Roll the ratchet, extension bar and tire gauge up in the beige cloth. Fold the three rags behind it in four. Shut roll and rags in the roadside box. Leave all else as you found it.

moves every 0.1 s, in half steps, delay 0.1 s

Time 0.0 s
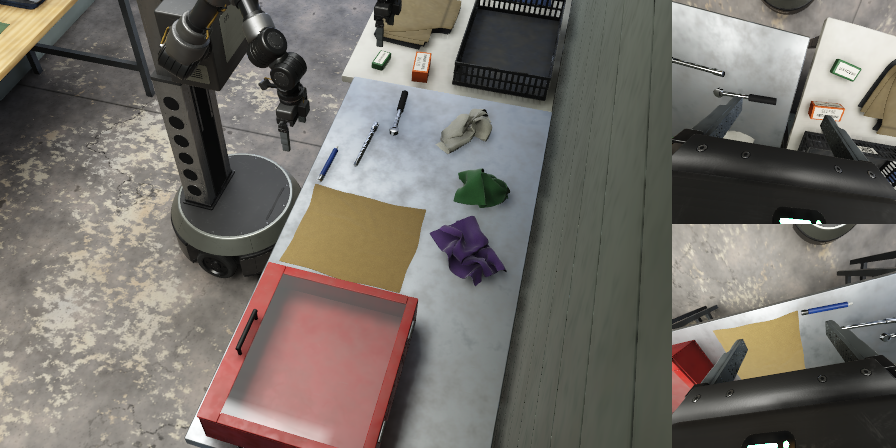C550 R465830605500600500532500595110e429735659 L532830719500600500532500595110e491758768

hold
R500496500 L500496500
R500488500e500488500 L500488500e500488500
R500476500e500474500 L500476500e500474502
R498464500e502462500 L500464502e502462502
R498456502e500458500 L498454502e500458500
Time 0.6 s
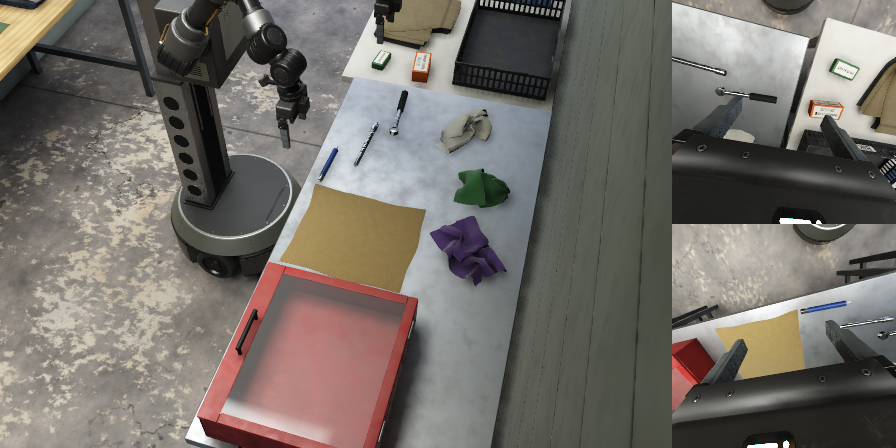C550 R465827605500600500532500595110e429733659 L532827719500600500532500595110e491755768

R500446502e496452502 L498444500e496452496
R500446500e496454502 L500446500e494452495
R500452500e498456500 L500454500e498456498
R500458500e500458500 L500458500e500458500
R500458500e500458500 L500458500e500458500
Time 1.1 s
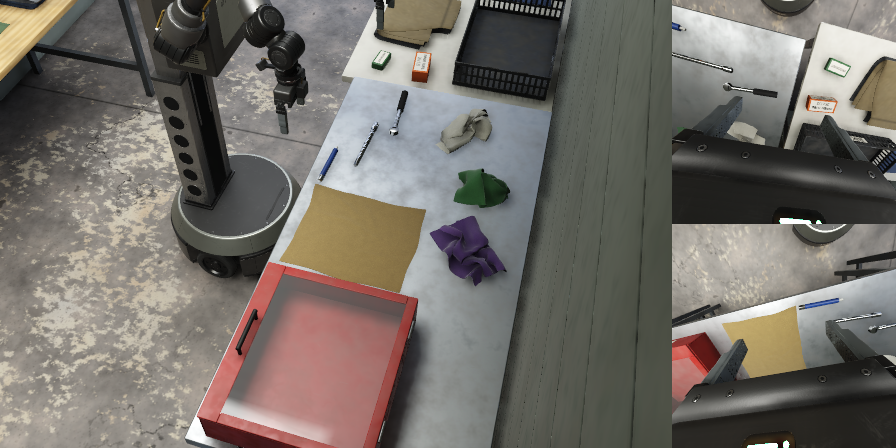C550 R465813605500600500532500595110e429721659 L532813719500600500532500595110e490743768

R500456500e500458500 L500458500e500458500
R500458500e500458500 L500460500e502458500
R498460500e500458500 L500460500e502458500
R498460500e500458500 L500458502e500458500
R500458500e500458500 L500458500e500458500
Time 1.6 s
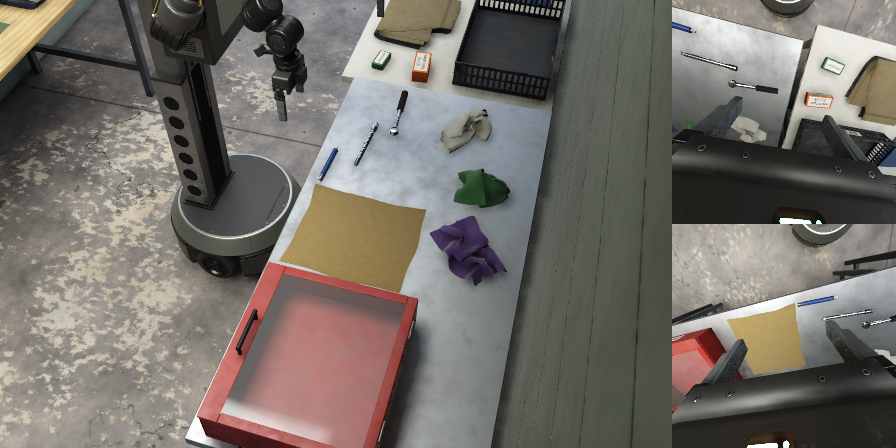C550 R464802605500600500532500595110e429710659 L532802719500600500532500595110e490732768

R500456502e500458500 L500456500e500458500
R500456502e500458500 L500456500e500458500
R500458500e500458500 L500458500e502458502
R500458500e500458500 L498460500e500458500
R500460500e502458500 L500460500e502458502
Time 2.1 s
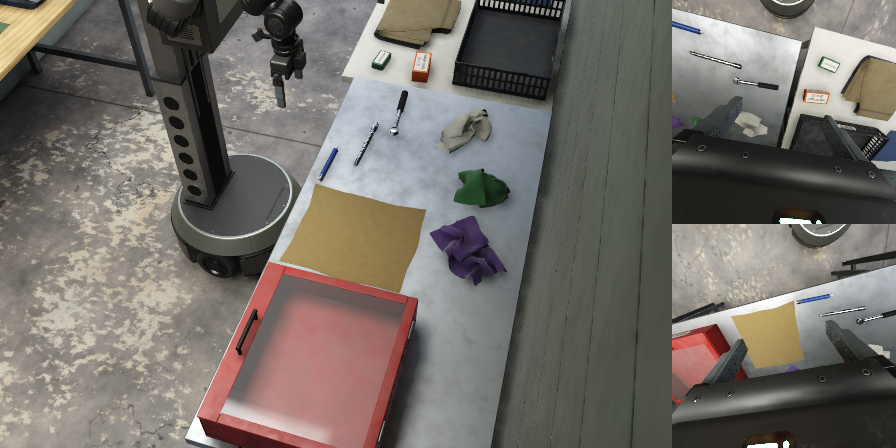C550 R465791605500600500532500595110e429698659 L532791719500600500532500595110e490721768

R500468500e506460499 L500466502e506460505
R500480500e506472499 L500480502e506472505
hold
L500498500
hold
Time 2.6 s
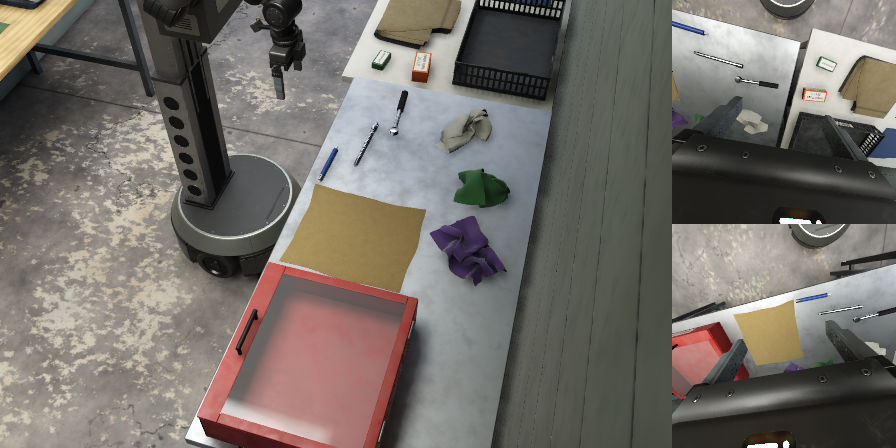C550 R465785605500600500532500595110e430690659 L532785719500600500532500595110e491713768

hold
hold
hold
B500500495
B500500487
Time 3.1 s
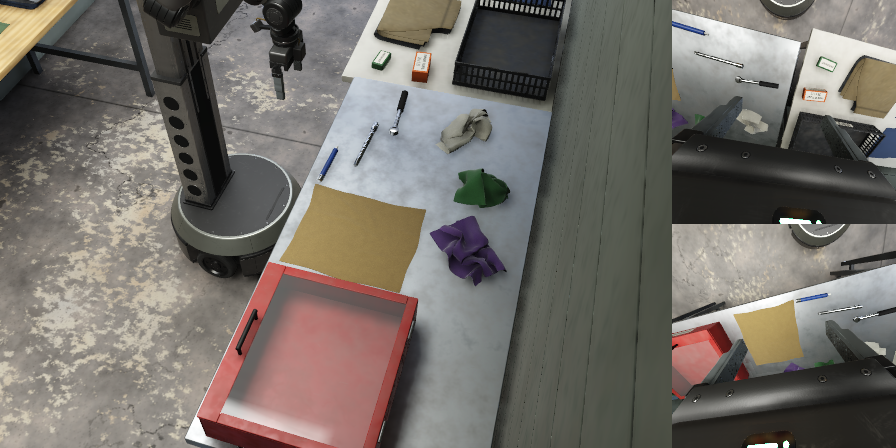C550 R464785605500600500532500595110e429691659 L532785719500600500532500595110e491713768

B500500478
R496500496 L498500496 B500500470
B500500462
R496500498 L496498496 B500500454
B500500448
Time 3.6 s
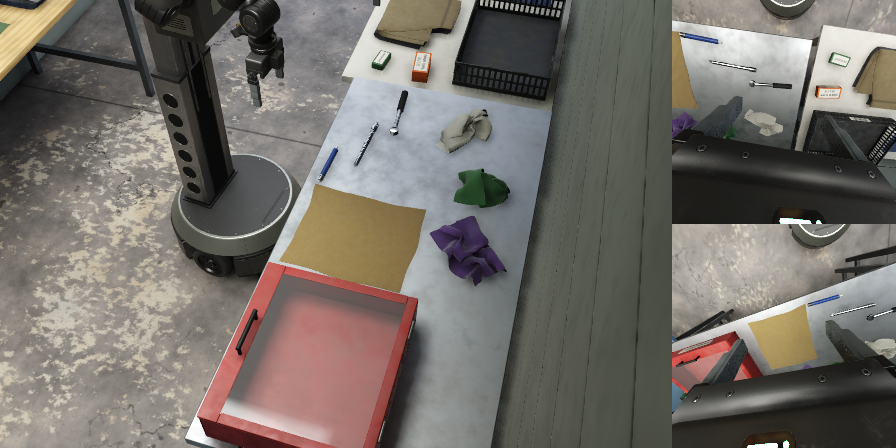C550 R449785597500600500542500591110e422691655 L529785702500600500542500591110e493713758

B500500442
R498500500 L500500500 B500500436
R496500500 B500500430
L498500498 B500500426
B500500423
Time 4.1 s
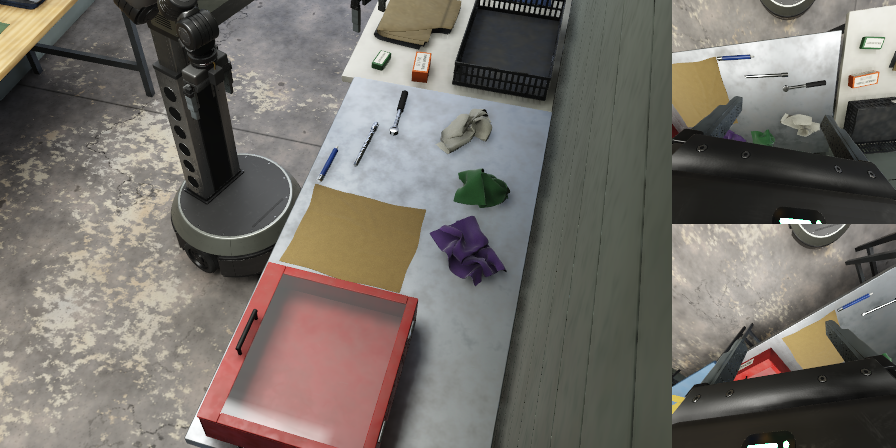C550 R413785585500600500563500578110e401690648 L516785668500600500563500578110e494713732

B500500421
B500500419
B500500419
R500498502 L500498502 B500500418
B500500420
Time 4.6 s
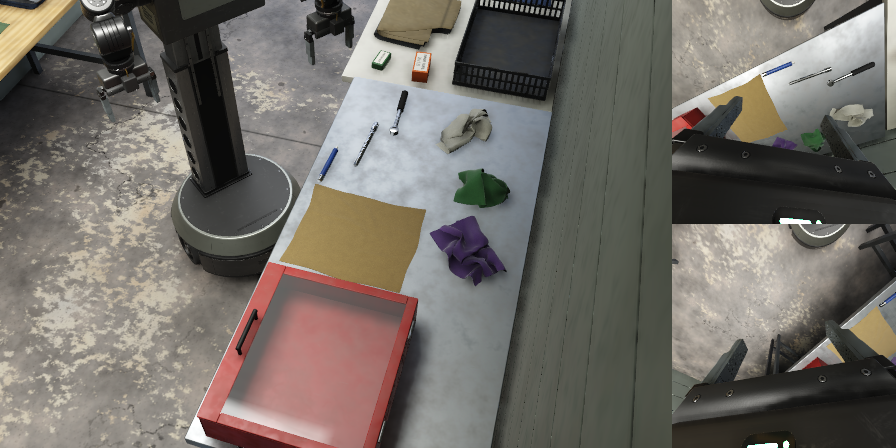C550 R364785583500600500583500555110e372690647 L487785631500600500583500556110e486713699

B500500421
B500500425
B500500428
B500500432
B500500438
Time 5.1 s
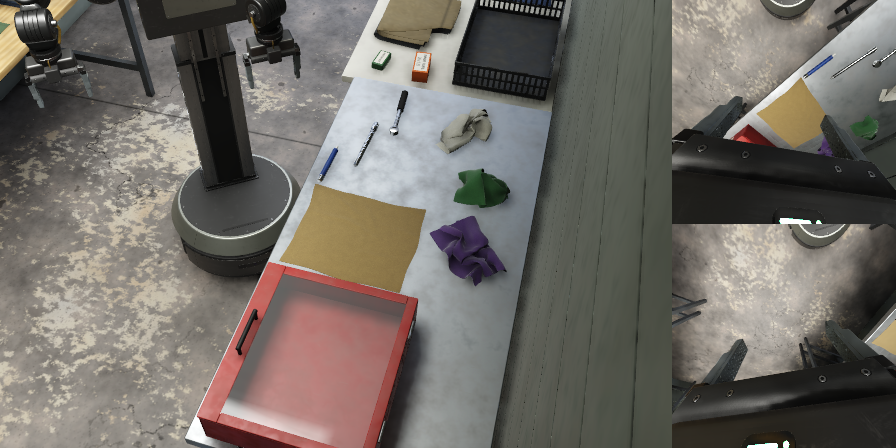C550 R320785595500600500596500529110e345690654 L451785606500600500596500529110e469713670

B500500444
B500500451
B500500458
R504498500 L504500502 B500500466
B500500474
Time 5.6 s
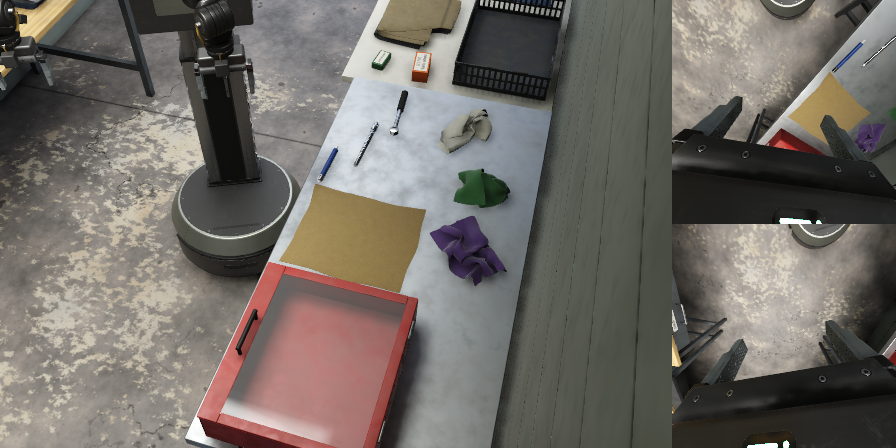C550 R293785610500600500599500510110e329690663 L424785595500600500599500511110e453713654

R504498498 B500500482
R504500498 L506500501 B500500491
B502500498
B507500500
B514500500
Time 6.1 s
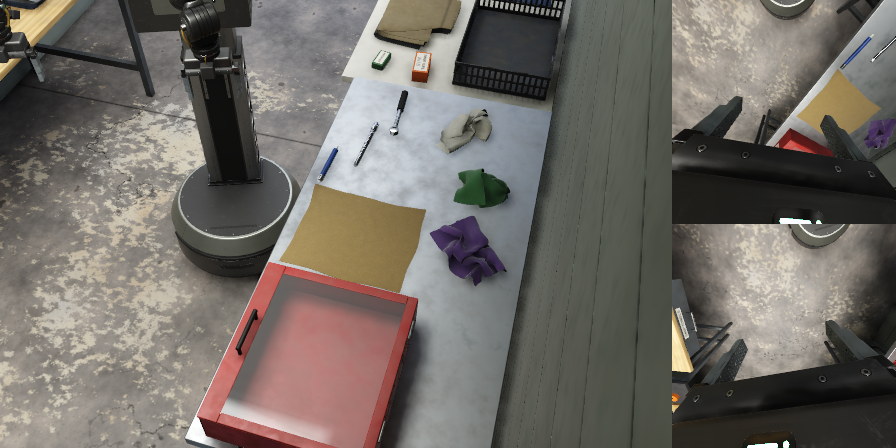C550 R288785613500600500600500506110e324691666 L419785593500600500600500506110e449713650

B521500501
B529500501
B536500500
B542500500
B548500500
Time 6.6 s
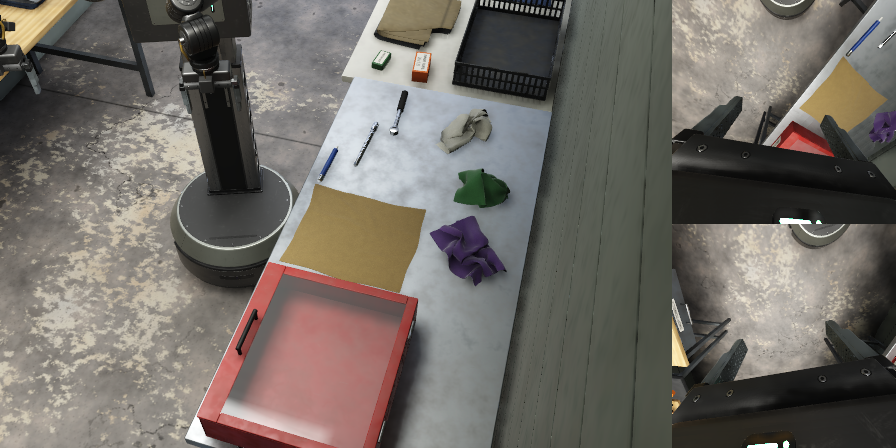C550 R289785598500600500600500506110e325690653 L419785578500600500600500506110e450713637

L500500498 B553500500
B558500500
B561500501
B565500501
B566500500
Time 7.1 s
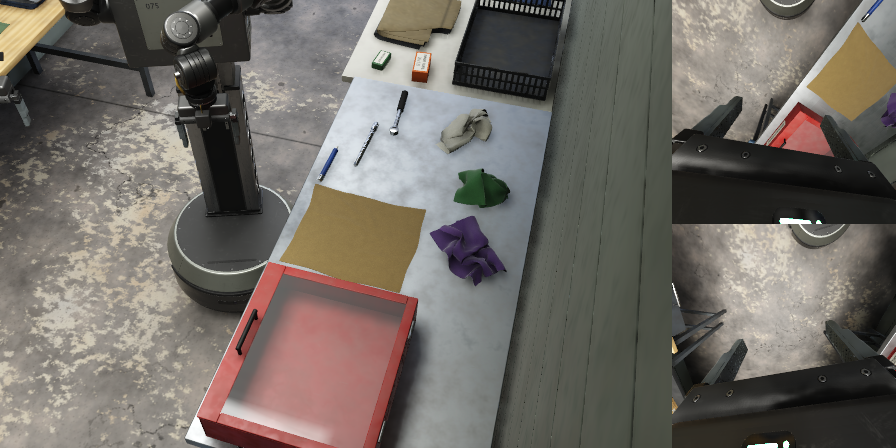C550 R291785567500600500600500506110e327691623 L421785547500600500600500506110e451713607

B567500500
B568500500
B568500500
B566500500
L500500500 B564500500
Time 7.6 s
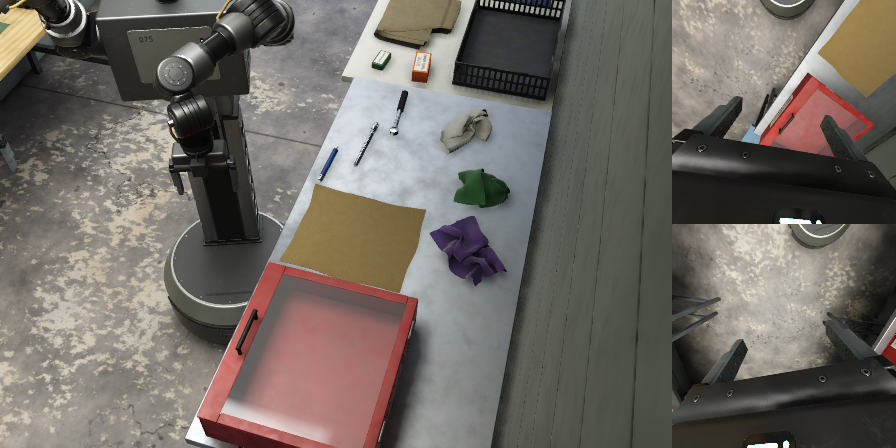C550 R293785530500600500600500506110e329691586 L424785510500600500600500506110e454713570

B562500500
B558500501
B554500501
B549500500
B542500500
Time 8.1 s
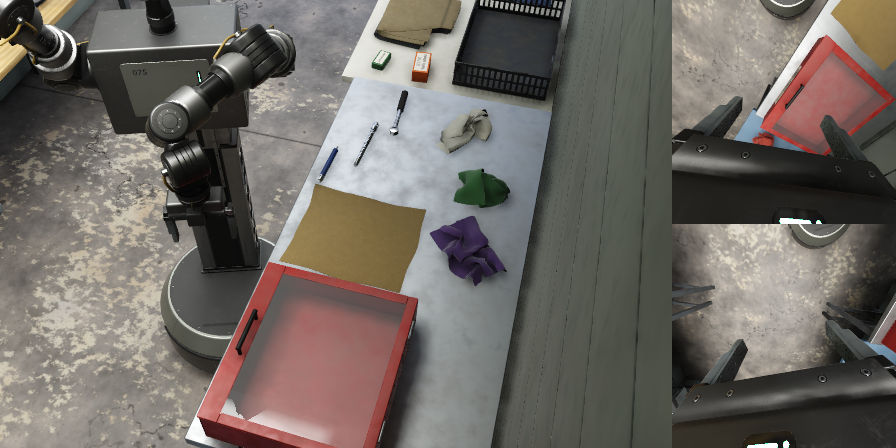C550 R295785497500600500600500506110e331691553 L426785478500600500600500506110e456713537

B536500500
B529500500
B523500500
B515500500
B508500500
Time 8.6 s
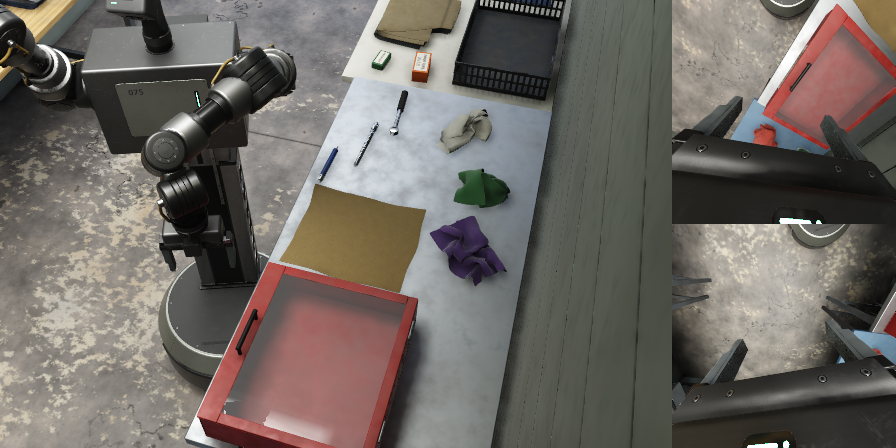C550 R296785480500600500600500506110e332691534 L427785461500600500600500506110e457713519

B502500502
B500500509
B499500518
B500500527
R506500497 L506502499 B500500535
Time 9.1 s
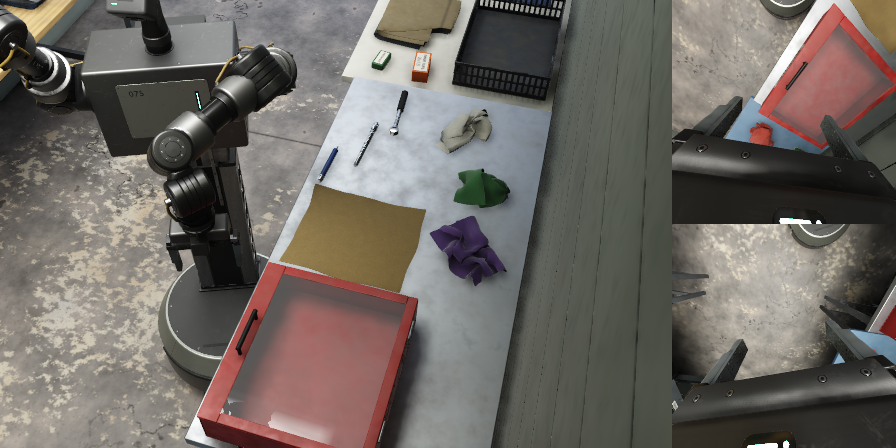C550 R300785477500600500600500510110e334690531 L432785462500600500600500510110e459713519

R507500495 B500500543
B500500550
B500500556
R502498504 L502498504 B500500563
B500500568
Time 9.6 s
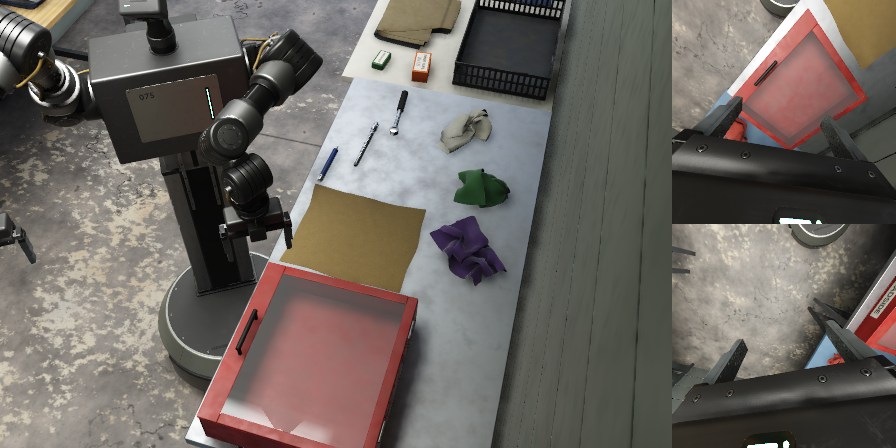C550 R327785462500600500596500528110e348691522 L458785472500600500596500528110e474713532

B500500572
B500500576
R502500500 B500500579
B500500580
R500498502 B500500581
